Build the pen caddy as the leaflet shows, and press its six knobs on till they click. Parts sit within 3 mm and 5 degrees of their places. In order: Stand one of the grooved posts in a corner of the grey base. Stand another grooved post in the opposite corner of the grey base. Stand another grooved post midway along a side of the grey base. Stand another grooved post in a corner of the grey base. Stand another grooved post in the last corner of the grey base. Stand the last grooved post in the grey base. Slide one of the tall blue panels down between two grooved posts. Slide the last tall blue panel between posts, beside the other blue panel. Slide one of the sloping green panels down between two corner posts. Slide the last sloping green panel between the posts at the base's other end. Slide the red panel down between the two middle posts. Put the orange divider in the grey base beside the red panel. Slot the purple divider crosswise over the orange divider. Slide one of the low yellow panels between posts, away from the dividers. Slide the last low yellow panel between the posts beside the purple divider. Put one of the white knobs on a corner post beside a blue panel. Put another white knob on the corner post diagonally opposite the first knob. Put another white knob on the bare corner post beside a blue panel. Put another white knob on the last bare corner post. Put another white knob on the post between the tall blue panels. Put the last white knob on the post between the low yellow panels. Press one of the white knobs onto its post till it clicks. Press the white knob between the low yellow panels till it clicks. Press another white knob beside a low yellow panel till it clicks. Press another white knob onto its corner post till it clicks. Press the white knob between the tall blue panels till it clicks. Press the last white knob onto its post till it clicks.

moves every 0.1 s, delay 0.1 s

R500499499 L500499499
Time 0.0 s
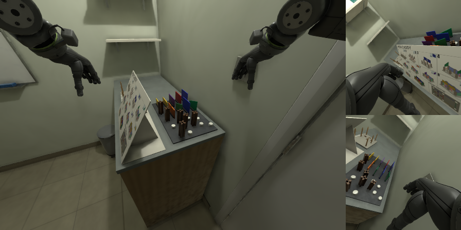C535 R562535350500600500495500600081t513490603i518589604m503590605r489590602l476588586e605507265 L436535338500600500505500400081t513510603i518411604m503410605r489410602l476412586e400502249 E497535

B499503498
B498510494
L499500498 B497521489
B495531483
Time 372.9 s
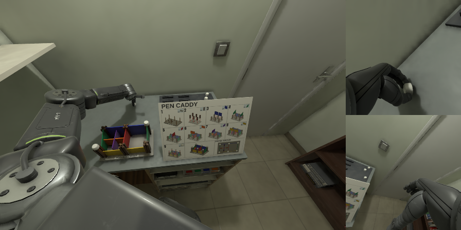C549 R609529314500600500539500592081t513489603i518589604m503590605r490590602l476588586e610502218 L431644403482598496523500403018t512478605i520447606m505448605r491464547l482465543e415568319 E523549

L504502499494500523500t502488497e533504516
L504503499495500523500
L504504499495500522500t502486497i498510497
L503504499496500519500t502487497
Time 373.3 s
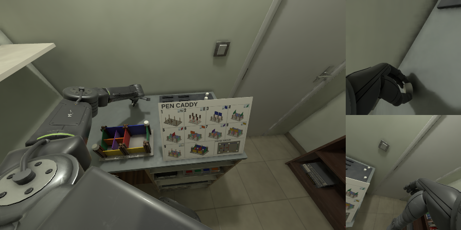C549 R609529313500600500539500592081t513489603i518589604m503590605r490590602l476588586e610502218 L432644403458590490523500403018t512478605i520447606m505448605r491464547l482465543e425569324 E523549

L502504499497500515500t502488497i498509497
L501502499498500510500
hold
hold
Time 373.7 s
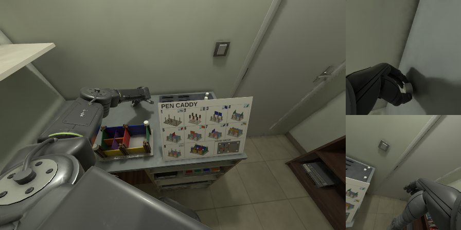C549 R609529313500600500539500592081t513489603i518589604m503590605r490590602l476588586e610502218 L432645403442580486523500403018t512478605i520447606m505448605r491464547l482465543e433572326 E523549

hold
hold
L500501499
L500502499
L500503499
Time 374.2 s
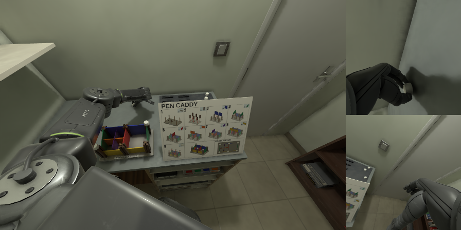C549 R609529313500600500539500592081t513489603i518589604m503590605r490590602l476588586e610502218 L432645403440579486523500403018t512478605i520447606m505448605r491464547l482465543e434573326 E523549

hold
L500501498
hold
hold
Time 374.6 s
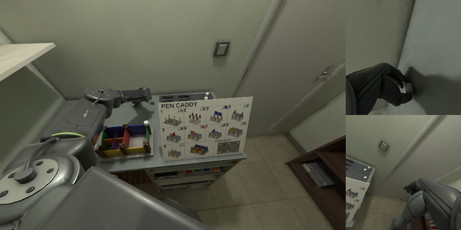C549 R609529313500600500539500592081t513489603i518589604m503590605r490590602l476588586e610502218 L432646403440579486523500403018t512478605i520447606m505448605r491464547l482465543e435573326 E523549

hold
L499499499t502489498i499508498m500502499
Lt501496499i500503499m500501499
Lt500501500i500499500m500499500
Lt500501500i500498500m500499500
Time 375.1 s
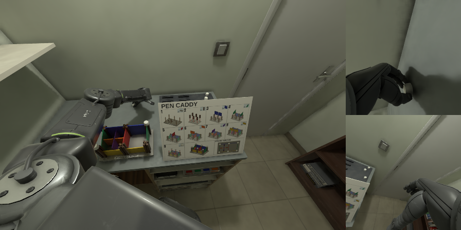C549 R609529313500600500539500592081t513489603i518589604m503590605r490590602l476588586e610502218 L432646403440579486523500403019t512479605i520447606m505448605r491464547l482465543e435573327 E523549

Lt500502500i500497500m500498500
Lt500502500i500497500m500497500
Lt500505500i500492500m500493500r500501501l500500501
Lt501507499i500487499m500490500r500502503
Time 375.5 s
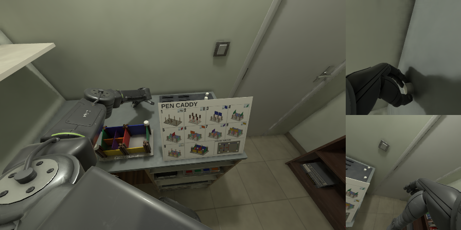C549 R609529313500600500539500592081t513489603i518589604m503590605r490590602l476588586e610502218 L432646403440579486523500403024t512481605i520444606m505445605r491464547l482465543e435573326 E523549

L499499498501500497500t501504500i500487499r500501505l500501503
L499498498502500492500i500493499r500501504l501502505
L498498498503500486500i500501500
L498498498504500482500r500500502l500500503
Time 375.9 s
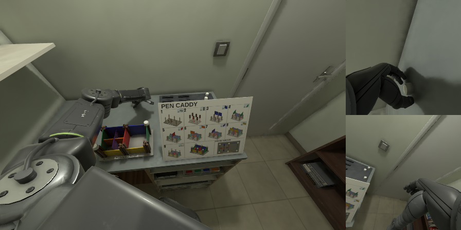C549 R609529313500600500539500592081t513489603i518589604m503590605r490590602l476588586e610502218 L432646403444582487523500403040t512486605i520432605m505436605r491466551l482467546e433573326 E523549

L497498498505500479500l500500501
L496498498506500478500r500500502l500500501
L496498497506500477500l500500501
L496498497506500477500r500500502
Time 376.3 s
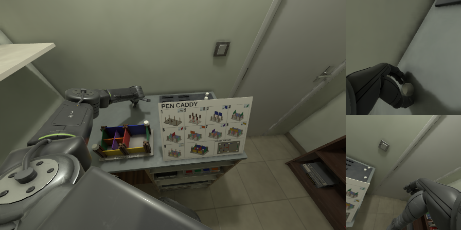C549 R609529313500600500539500592081t513489603i518589604m503590605r490590602l476588586e610502218 L432647403464593492523500403038t512486605i520435605m505436605r491466553l482467549e424571323 E523549

L497498497505500477500l501500501
L496498498505500477500
L497498498505500480500r500500501
L497499498504500485500
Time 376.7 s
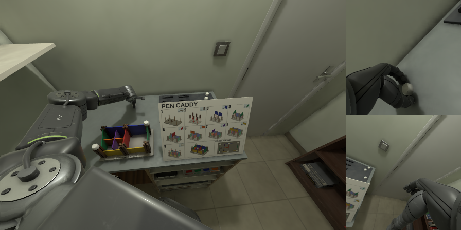C549 R609529313500600500539500592081t513489603i518589604m503590605r490590602l476588586e610502218 L432647403489599497523500403038t512486605i520435605m505436605r491466555l482467550e415569319 E523549

L499499498502500491500
L500499498501500495500
Le501497501
L500499499
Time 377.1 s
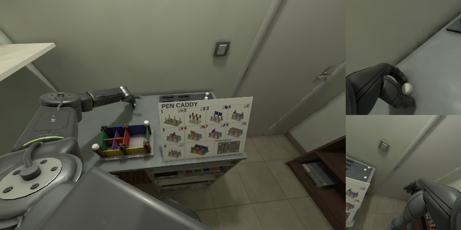C549 R609529314500600500539500592081t513489603i518589604m503590605r490590602l476588586e610502218 L431647402500600500523500403038t512486605i520435605m505436605r491466555l482467550e412569316 E523549

hold
hold
hold
Lt500494499i500505500m501504500
hold
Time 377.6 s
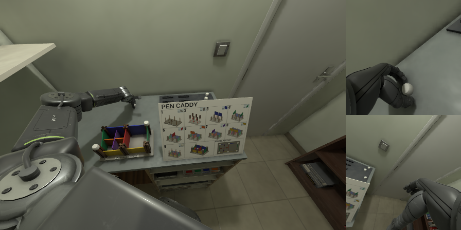C549 R609530314500600500539500592081t513489603i518589604m503590605r490590602l476588586e610502218 L431647403500600500523500403038t512486605i520435605m505436605r491466555l482467550e412569316 E523549

L500500499t500495500m500504500
Lt500496500i500505500m500504500
Lm500504500
Lt500496500i500504500m500504500
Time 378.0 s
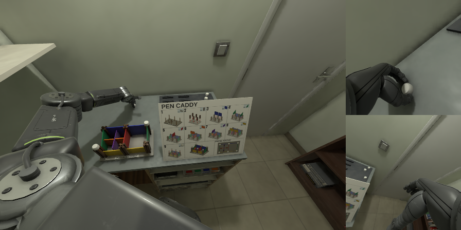C549 R609530314500600500539500592081t513489603i518589604m503590605r490590602l476588586e610502218 L431647403500600500523500403026t513480604i520441605m505441605r491466555l482467550e412569316 E523549

Lt500496500i500505500m500504500
L501497498t500496500m500504500
L500488497t500501500i500499500m500504500
L499478495i500499500m500505500
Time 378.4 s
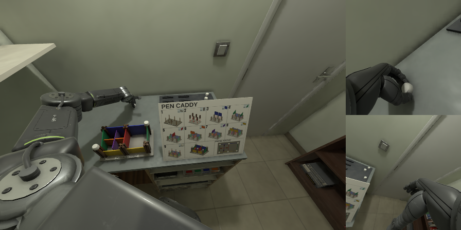C549 R609530314500600500539500592081t513489603i518589604m503590605r490590602l476588586e610502218 L431647402500600500523500403020t512478605i520445606m505445605r491466555l482467550e412569316 E523549

L496467485t501494499i500504499m500501500
L493462472t501486496i499507498m500503498r500500498l500500498
L488462455t501483496i499508498m500504498
L485465443t501484495i499508498m499506497r500500497
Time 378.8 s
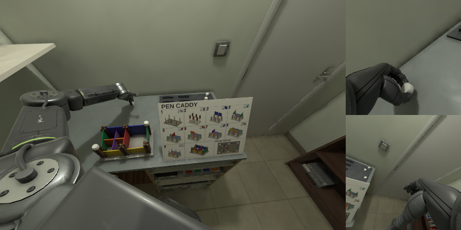C549 R609530313500600500539500592081t513490603i518589604m503590605r490590602l476588586e610502218 L430637397500600500523500403018t513477604i520445605m506446605r491466555l482467549e406565312 E523549

L483468435t502483495i499510497m499507497l501500498
L483469432m499508497r500500498
L483470431r500500498l501500498
L483470431m500507497r500500498l500500498
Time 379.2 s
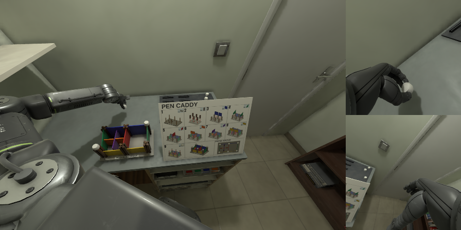C549 R609529314500600500539500592081t513489603i518589604m503590605r490590602l476588586e610502219 L425627378500600501523501403017t512476604i520445605m505447605r491466552l483467547e391558297 E523549

L482471430e472483435
L482471430r500500498l500500498e477485430
L482471430
L483473432
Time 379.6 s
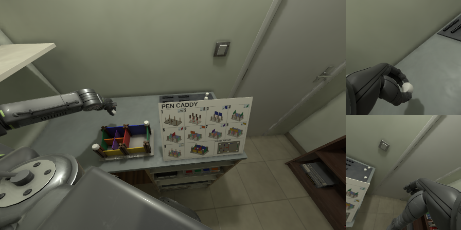C549 R609529314500600500539500592081t513490603i518589604m503590605r490590602l476588586e610502219 L419617356500600501523501403017t512476604i520446605m505447605r492466550l482467545e382551276 E523549

L485483441r500499498l500499499
L489495453
L493509470
L497516485
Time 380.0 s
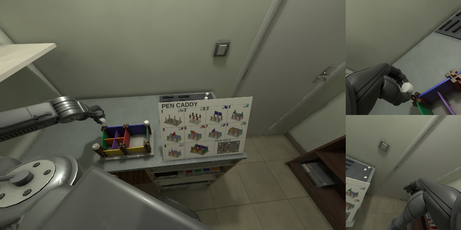C548 R609529314500600500539500592081t513489603i518589604m503590605r490590602l476588586e610502220 L414612338500600501523501403017t512476604i520446605m505447605r492466548l482466543e379547256 E523549

L498514494
L499508498500500500500
hold
L500500498
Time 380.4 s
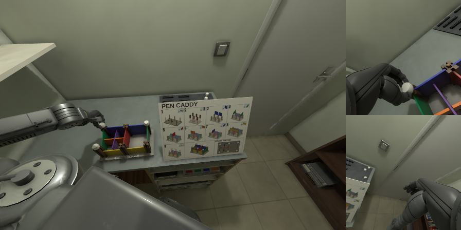C549 R610529314500600500539500592081t513490603i518589604m503590605r490590602l476588586e610502219 L413616336500600500523500403017t512476604i520446605m505447605r492466548l482466543e379546253 E523549

hold
hold
L500501499501500499500
L499502500
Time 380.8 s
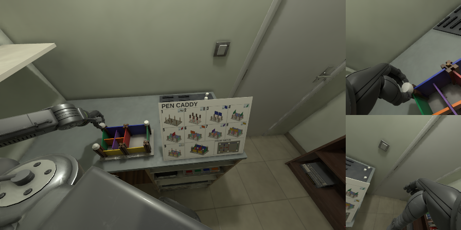C548 R610529314500600500539500592081t513489603i518589604m503590605r490590602l476588586e610502219 L413616336500600500523500403017t512476604i520446605m505447605r492466548l482466543e379546253 E523549

L498504499
L499504499501500499500
L499505499
L500504499
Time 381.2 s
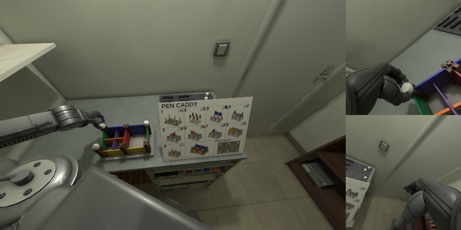C548 R609529314500600500539500592081t513489603i518589604m503590605r490590602l476588586e610502219 L413618336501600501523501403017t512476604i520446605m505447605r492466548l482466543e379546253 E523549

hold
hold
hold
hold
L500501498500500499500t502487496i498508498m500505498r500499500
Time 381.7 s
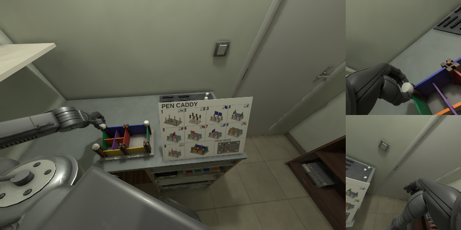C548 R609529314500600500539500592081t513489603i518589604m503590605r490590602l476588586e610502219 L413619336501600502523501403017t512476604i520446605m505447605r492466548l482466543e379547253 E523549

Lt501496499i499503499m500502499
L500502498501500499500t500501500i500499500m500499500r500501500
L500499499t500501500m500499500r500501500
L500490499t500502500i500498500m500498500e500500495
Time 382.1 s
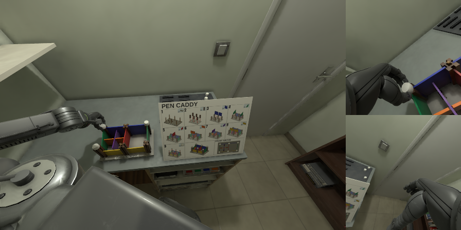C548 R609529314500600500539500592081t513489603i518589604m503590605r490590602l476588586e610502219 L413619336502600502523501403019t512477604i520444605m505446605r492465548l482466543e379547253 E523549

L500480499t500502500i500498500m500498500e500498491
L501471502500502500500t500506500i500494500m500494500r500500501l500500501e501496493
L501468506500506500500t500506500i500494500m500492500l500500502
L502475515500512500500i500495500r500499504l500501502
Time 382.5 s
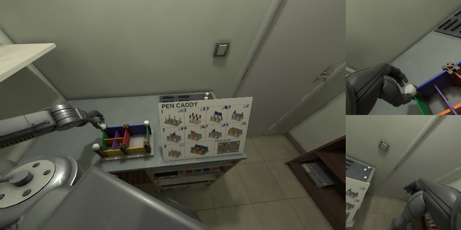C548 R609529314500600500539500592081t513489603i518589604m503590605r490590602l476588586e610502219 L413615336502600502523502403025t512480604i520442605m505443605r492466548l482466543e379546251 E523549

L503486522500517501500r500500504l501501505
L504497527500521501500
L504502529500523501500t501501500
L504504530500524500500r500500502
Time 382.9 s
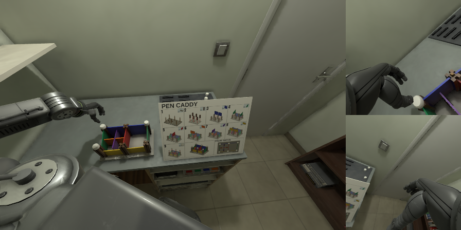C548 R610529314500600500539500592081t513489603i518589604m503590605r490590602l476588586e610502219 L414609342502600501506501400035t512484604i520437605m505437605r492466552l482467548e379544255 E523549

L504504531500524500500l500500501
L504504530500523501500
L504504530501523501500r500500502
L504503529501523501500
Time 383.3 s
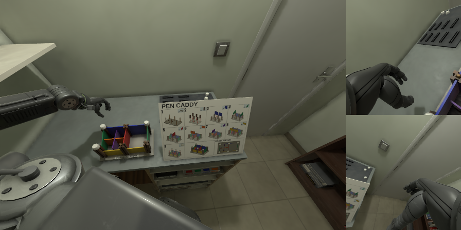C548 R609529314500600500539500592081t513489603i518589604m503590605r490590602l476588586e610502219 L415611352502600500479500402036t513485604i520437605m505437605r492466554l482467550e380545264 E523549

L504503527501522501500
L503502522501518501500
L502502516501513501500
L502500509
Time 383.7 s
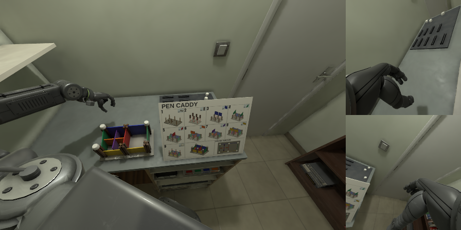C549 R609529314500600500539500592081t513489603i518589604m503590605r490590602l476588586e610502219 L416612362501600500456500410036t513485604i520437605m505437605r492466556l482467550e381548274 E523549

L501499503500504500500
L501499500
hold
hold
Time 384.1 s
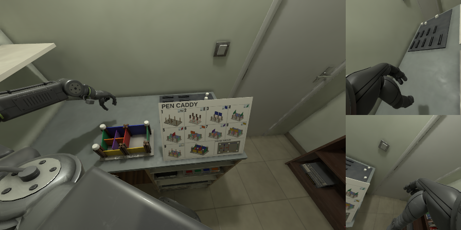C549 R609529314500600500539500592081t513489603i518589604m503590605r490590602l476588586e610502219 L416612364501600500450500413036t513485604i520437605m505437605r492466556l482467550e382549276 E523549

hold
hold
B500500499
B502497491
B506492475
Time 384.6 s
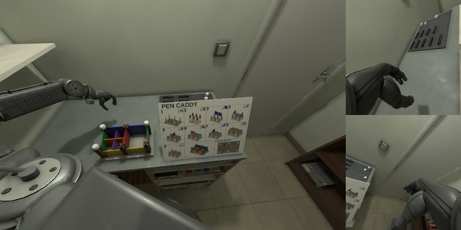C549 R609529314500600500539500592081t513489603i518589604m503590605r490590602l476588586e610502219 L417612364501600500450500413036t513485604i520437605m505437605r492466556l482467550e382549276 E523549

B509486458
B512481444
B514477436
B515476432
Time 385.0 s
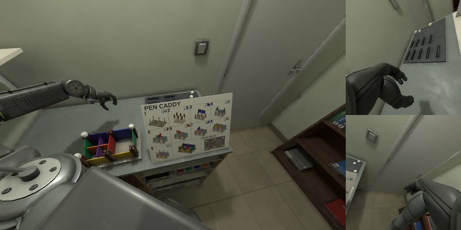C549 R610529314500600500539500592081t513489603i518589604m503590605r490590602l476588586e610503221 L417613364501600500450500413036t513485604i520437605m505437605r492466556l482467550e380549273 E523549

B514478435
B512481443
B509485455
B506490471
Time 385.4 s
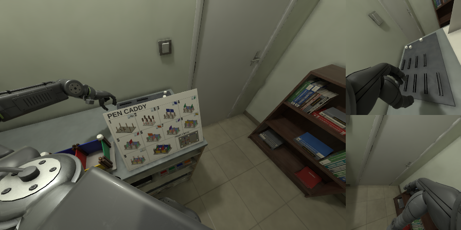C549 R609530313500600500539500592081t513489603i518589604m503590605r490590602l476588586e608502220 L416612364501600499450500413036t513485604i520437605m505437605r492466556l482467550e378549274 E523549

B503496486
B505498488
B510498475
B518495457
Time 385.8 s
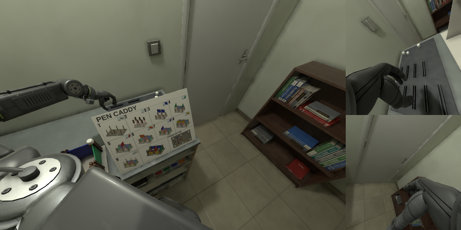C548 R609529314500600500539500592081t513489603i518589604m503590605r490590602l476588586e610502220 L417612364501600500450500413036t513485604i520437605m505437605r492466556l482467550e381549276 E523549

B523493443
B527491435
B527491433
B526491437
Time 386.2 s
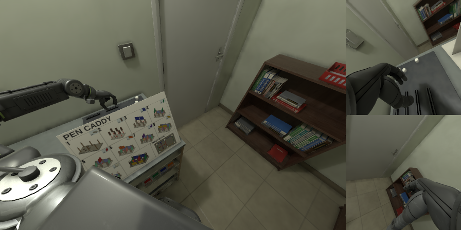C549 R610530314500600500539500592081t513489603i518589604m503590605r490590602l476588586e609502220 L417612364501600499450500413036t513485604i520437605m505437605r492466556l482467550e380549272 E523549

B522493445
B517495458
B510497474
L498499498
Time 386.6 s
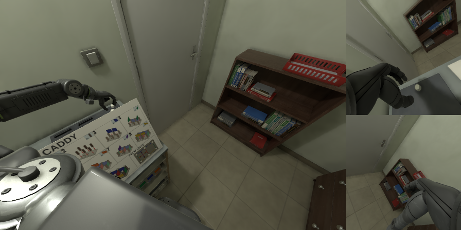C549 R609529313500600500539500592081t513489603i518589604m503590605r490590602l476588586e609502218 L416612364501600499450500413036t513485604i520437605m505437605r492466556l482467550e380549274 E523549

hold
hold
hold
hold
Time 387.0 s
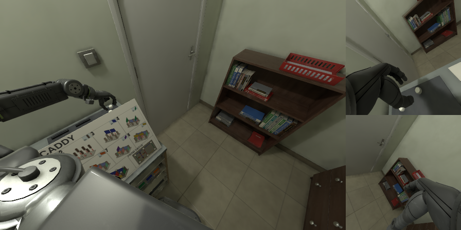C548 R609529314500600500539500592081t513489603i518589604m503590605r490590602l476588586e611502219 L416612364501600500450500413036t513485604i520437605m505437605r492466556l482467550e382549277 E523549

hold
hold
hold
hold
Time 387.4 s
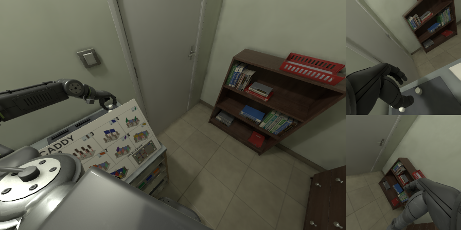C549 R609529314500600500539500592081t513489603i518589604m503590605r490590602l476588586e610502219 L416612364501600499450500413036t513485604i520437605m505437605r492466556l482467550e382549276 E523549

L501507502500503500500
L502517508500506500500
L504532516500512500500
L505543521501515501500
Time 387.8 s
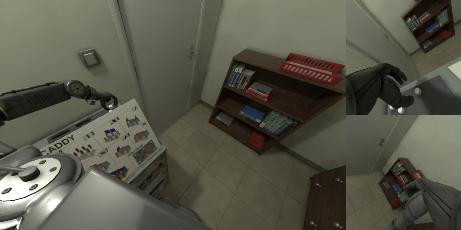C548 R609529314500600500539500592081t513489603i518589604m503590605r490590602l476588586e610502219 L417615366501600499447500415036t513485604i520437605m505437605r492466556l482467550e382550279 E523549

L505549522501517501500
L505550520501516501500
L503542513501511501500
L502532507
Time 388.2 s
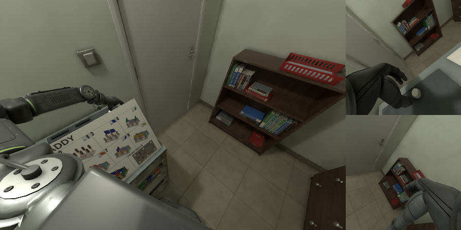C549 R609529314500600500539500592081t513489603i518589604m503590605r490590602l476588586e610502219 L418631373501600499432500427036t513485604i520437605m505436605r492466556l482467550e387556290 E523549

L500518502
L500508499
hold
hold
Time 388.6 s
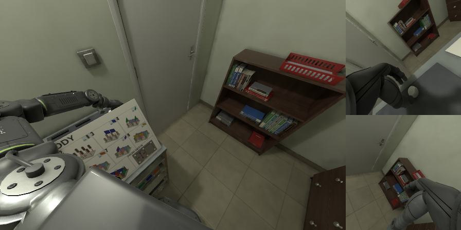C549 R609529314500600500539500592081t513489603i518589604m503590605r490590602l476588586e610502219 L418638374500600500430500429036t513485604i520437605m505437605r492466556l482467550e390559295 E523549

hold
L501504500
L501509500
L501514500
L500516499
